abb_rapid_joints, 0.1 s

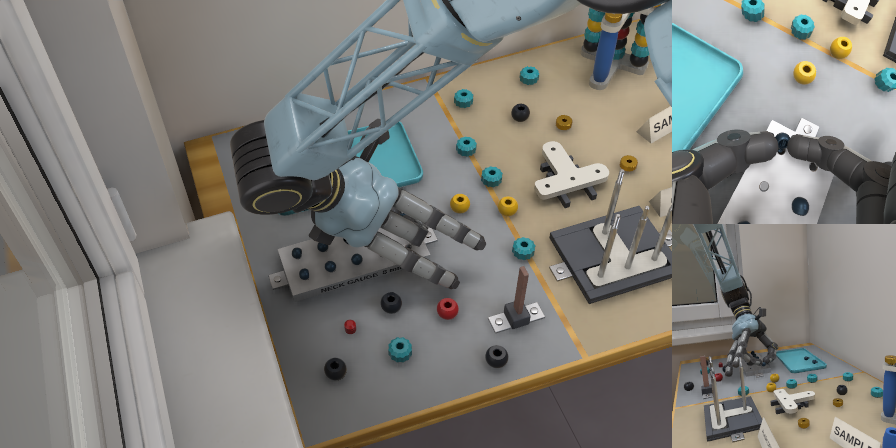R joints -19 54 31 96 -65 74 -128, 656 300 809, 22 -58 -78, -86 -49 12, 8, tips 0 -18 158, 30 115 165, 0 13 160, -30 110 167. Torso joints 448. Base. Camera -47 462 1715, 62 -6 -78, -19 -98 -8
MoveAbsJ [-19.0,54.3,31.2,95.8,-64.5,74.1,-127.6], vmax, fine, tool0;
g_MoveTo 7.6;
Set_thumb [0.0,-17.7,158.1];
Set_index [30.3,115.0,165.3];
Set_middle [0.0,13.2,160.2];
Set_ring [-30.3,110.3,167.4];
Set_torso [447.7];
Set_base [0.0,0.0,0.0];

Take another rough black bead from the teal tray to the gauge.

MoveAbsJ [-19.1,54.6,31.1,95.5,-64.4,74.2,-127.4], vmax, fine, tool0;
g_MoveTo 0.0;
Set_thumb [0.0,-15.3,157.1];
Set_index [30.3,117.0,163.6];
Set_middle [0.0,10.2,158.8];
Set_ring [-30.3,110.4,167.3];
Set_base [-0.1,0.0,0.0];
